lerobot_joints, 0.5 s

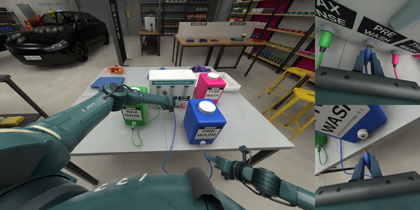R joints 50 64 -95 119 -157 21 80, 392 -153 44, 47 56 -69, 26 -83 -50, 17. L joints 77 12 -114 55 -132 41 101, 686 110 53, 65 3 -76, 34 -91 25, 17. Torso joints 472. Base. Head 18 42. Camera 107 26 587, 71 23 -67, 31 -95 0
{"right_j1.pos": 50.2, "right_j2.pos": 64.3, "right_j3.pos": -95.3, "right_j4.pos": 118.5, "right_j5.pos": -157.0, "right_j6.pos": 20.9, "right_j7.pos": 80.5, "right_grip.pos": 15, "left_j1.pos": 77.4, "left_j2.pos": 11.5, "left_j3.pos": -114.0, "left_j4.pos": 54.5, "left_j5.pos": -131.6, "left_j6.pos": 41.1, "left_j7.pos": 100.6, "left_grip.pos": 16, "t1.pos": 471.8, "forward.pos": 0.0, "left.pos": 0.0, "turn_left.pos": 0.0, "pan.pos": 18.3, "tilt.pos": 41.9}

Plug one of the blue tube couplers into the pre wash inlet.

{"right_j1.pos": 51.0, "right_j2.pos": 63.8, "right_j3.pos": -95.9, "right_j4.pos": 117.8, "right_j5.pos": -155.9, "right_j6.pos": 20.7, "right_j7.pos": 79.9, "right_grip.pos": 0, "left_j1.pos": 75.2, "left_j2.pos": 7.7, "left_j3.pos": -112.4, "left_j4.pos": 42.1, "left_j5.pos": -124.4, "left_j6.pos": 36.6, "left_j7.pos": 89.9, "left_grip.pos": 0, "t1.pos": 471.6, "forward.pos": -0.3, "left.pos": 0.0, "turn_left.pos": 0.0, "pan.pos": 18.3, "tilt.pos": 41.9}
